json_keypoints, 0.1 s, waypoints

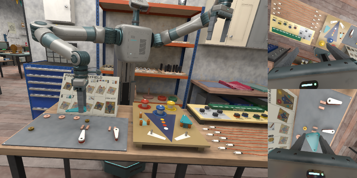R 437 -502 123, 0 0 -100, 94 -35 0, 62. L 632 229 533, 0 0 -100, 0 -100 0, 128. Base. Camera 1130 -598 452, -82 48 -30, 48 87 7
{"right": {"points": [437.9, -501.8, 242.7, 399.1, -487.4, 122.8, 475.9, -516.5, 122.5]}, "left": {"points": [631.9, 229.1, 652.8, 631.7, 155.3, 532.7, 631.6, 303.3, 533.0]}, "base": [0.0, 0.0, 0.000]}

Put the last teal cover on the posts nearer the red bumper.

{"right": {"points": [472.1, -436.4, 242.4, 445.6, -412.0, 122.4, 499.1, -460.4, 122.5]}, "left": {"points": [631.4, 229.7, 653.1, 631.3, 155.8, 533.0, 631.3, 303.8, 533.1]}, "base": [0.1, 0.1, 0.000]}
